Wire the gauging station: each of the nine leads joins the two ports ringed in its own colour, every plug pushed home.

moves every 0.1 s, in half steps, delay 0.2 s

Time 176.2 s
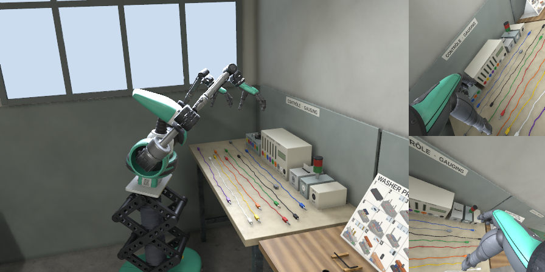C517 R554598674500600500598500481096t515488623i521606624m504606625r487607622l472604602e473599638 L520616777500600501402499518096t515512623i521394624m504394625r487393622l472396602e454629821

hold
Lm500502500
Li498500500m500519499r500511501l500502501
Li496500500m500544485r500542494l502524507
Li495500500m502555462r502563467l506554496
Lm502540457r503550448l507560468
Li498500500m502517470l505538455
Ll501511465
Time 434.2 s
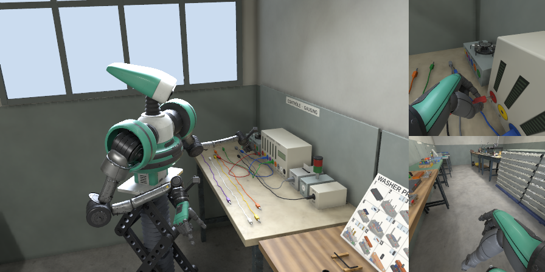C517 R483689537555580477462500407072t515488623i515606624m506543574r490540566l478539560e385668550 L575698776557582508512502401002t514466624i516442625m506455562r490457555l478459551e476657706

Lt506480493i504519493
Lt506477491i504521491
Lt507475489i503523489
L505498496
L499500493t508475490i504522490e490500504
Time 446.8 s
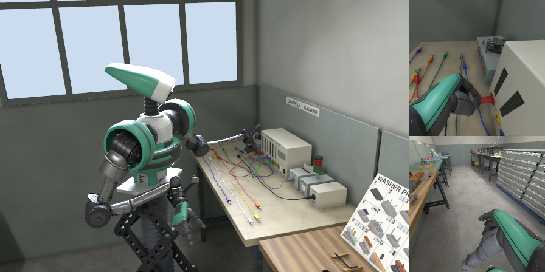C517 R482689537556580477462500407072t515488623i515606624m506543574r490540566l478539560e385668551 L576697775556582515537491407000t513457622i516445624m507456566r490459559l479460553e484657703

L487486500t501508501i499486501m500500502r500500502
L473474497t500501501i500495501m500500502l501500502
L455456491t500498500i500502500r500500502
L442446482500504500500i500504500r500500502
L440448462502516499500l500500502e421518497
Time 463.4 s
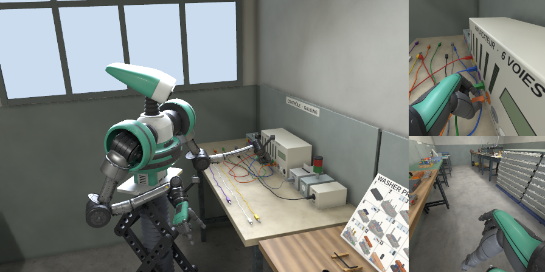C517 R482689537556580477462500407072t515488623i515606624m506543574r490540566l478539560e385668550 L590698726557581510524495403000t513462623i516440625m507455563r490457556l478459551e485669682

L517504498496496498500
L520504496494494500500
L521500500496496498500t509460475i510545471
L520496504
L520498504
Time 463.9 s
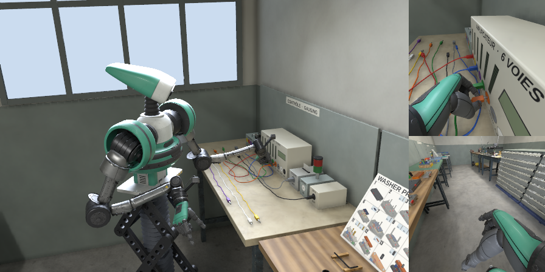C517 R482689537556580477462500407072t515488623i515606624m506543574r490540566l478539560e385668550 L590698726557582510528492404000t511460622i515438625m507455563r490457556l478459551e487668681

L518502500
hold
hold
hold
L519504497493492498500
L521502497489484496500
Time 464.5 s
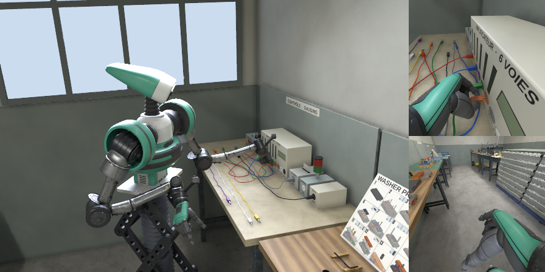C517 R482689537556580477462500407072t515488623i515606624m506543574r490540566l478539560e385668550 L591698726557581510528492404000t509459621i515437626m507455563r490457556l478459551e488668680

L523498499490490498500
L521496503496498498500
Lt512466478i511550469
L517500501
hold
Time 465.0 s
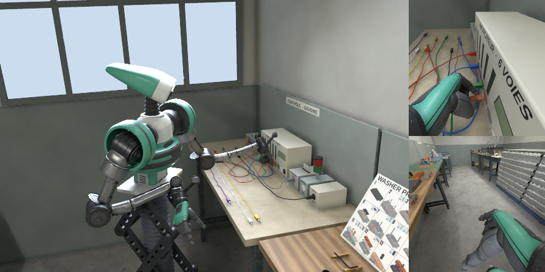C517 R482689537556580477462500407072t515488623i515606624m506543574r490540566l478539560e385668550 L592697726557582510536487408000t507456620i515435626m507455563r490457556l478459551e492667679

hold
L510502499t513470483i510547473
L504502499t513472484i510545475
L504502499t512473486i509544477
Lt511474487i509542479
L507500499i508541480
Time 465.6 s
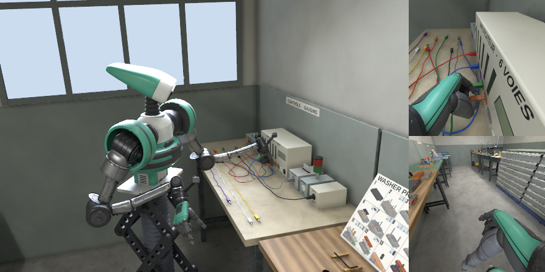C517 R483689537555580477462500407072t515488623i515606624m506543574r490540566l478539560e385668551 L591697726557581510536487408000t508456620i515436626m507455563r490457556l478459551e491667679

Lt510475487i508540480
Lt508480491i506531487
Lt503493497i502511497
Lt500500499i500499500
Lt501501500i500498500
Lt501501500i500498500
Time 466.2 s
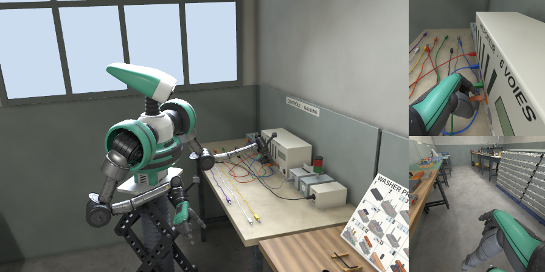C517 R482689537555580477462500407072t515488623i515606624m506543574r490540566l478539560e385668550 L591697726557581510536486408000t507458621i515436626m507455563r490457556l478459551e491667679

Lt501502500i500499499
Lt500503500i500498499
Lt500502500
L497500500i500499500
L487500500506504500500t503505502i500502500m500501504r500502503l500500502
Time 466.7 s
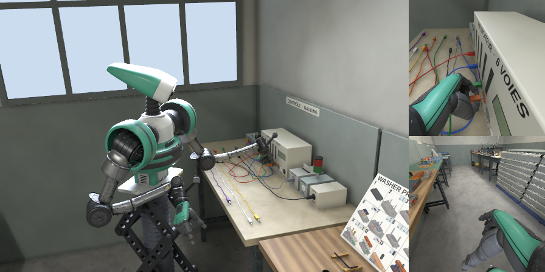C517 R483689537555580477462500407072t515488623i515606624m506543574r490540566l478539560e385668550 L592697726557581510535486407003t508461621i515431625m507455563r490457556l478459551e491667679

L477502498511510501500t505507503i500504500m500501506r500501503l500501503
L470504499514514504500t505507503i500504500m499500506r500502506l501502506
L470502499514514504500t504505502i500503500m499500503r500501504
L470502499514514504500m500500502l500500503
L473504499513512502500m500500502r500500502l500500502
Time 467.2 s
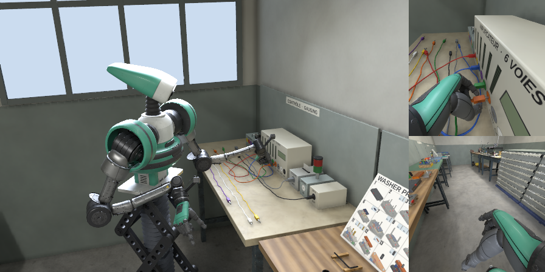C517 R483689537555580477462500407072t515488623i515606624m506543574r490540566l478539560e385668550 L588698726557581512528494404008t513468624i515434625m506456569r490459561l479460556e483670680

L482502500508508501500t501501500m500500502r500500502l500500502
L494500500m500500502r500500502
Lm500500502r500500502
Lm500500502
Lt500498500i500503500m500500503r500501502
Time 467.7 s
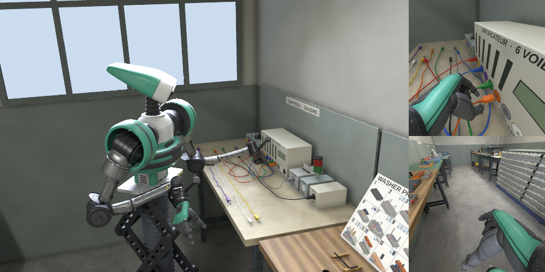C517 R483689537555580477462500407072t515488623i515606624m506543574r490540566l478539560e385668550 L583698726557581514521501402009t515470624i515435625m507456571r490459564l478461559e477671681

Lt500496500i500505500
L498500501t500496500i500505500
Lt500496500i501506500
Lt500496500i501505500
Lt500496500i501506500
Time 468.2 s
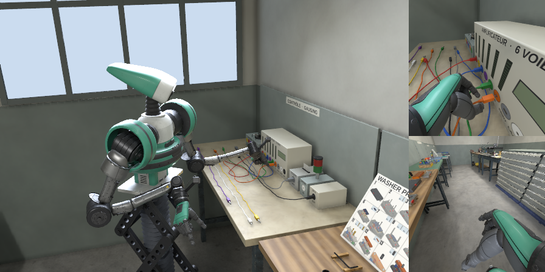C517 R483689537555580477462500407072t515488623i515606624m506543574r490540566l478539560e385668550 L583698726557581514521501402003t515467624i516440626m507456575r490460566l478460559e477671681

Lt500501500i500506500
Lt501500500i500505500
Lt501487496i502513495m500500498r500500498l500500499
Lt503473489i505523488m500500497r500500497l500500497
L503500500t504463482i507533480m500500497r500500497l501500497
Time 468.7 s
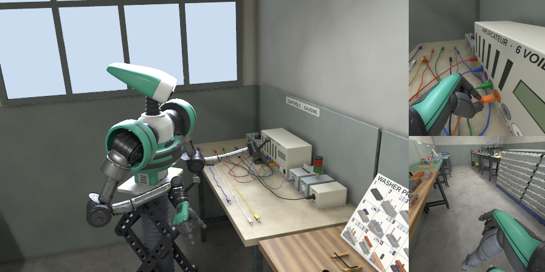C517 R483689537555580477462500407072t515488623i515606624m506543574r490540566l478539560e385668550 L583698726557581514521501402000t515466625i516447626m507456575r490460566l478460559e477671681

L508500501497496500500m500500497r500500497
L517500501496494498500i507532481m500500497r500500497l501499498
L523500502494492500500m500500497r500500497l500499498
L525504502492490499500t506469485i506528483m500500497r500500497l500500498
L524508503t505476488i506528484m500500497r500500497l500500498
